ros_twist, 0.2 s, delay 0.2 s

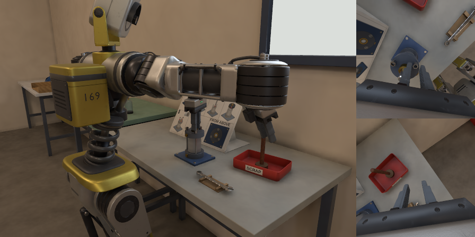R 361 -378 199, 37 -18 -91, -45 -89 0, 32. L 379 -46 154, 0 0 -100, -95 -30 0, 21. Base. Camera -364 -765 473, 64 72 -26, 74 -67 -2

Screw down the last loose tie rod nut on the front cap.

right_twist: {linear: {x: 0.000, y: 0.000, z: 0.000}, angular: {x: 0.00, y: 0.00, z: 0.00}}
right_gripper: {position: 0.032}
left_twist: {linear: {x: 0.003, y: -0.003, z: 0.000}, angular: {x: 0.00, y: 0.00, z: 2.24}}
left_gripper: {position: 0.021}
cmd_vel: {linear: {x: 0.000, y: 0.000}, angular: {z: 0.00}}
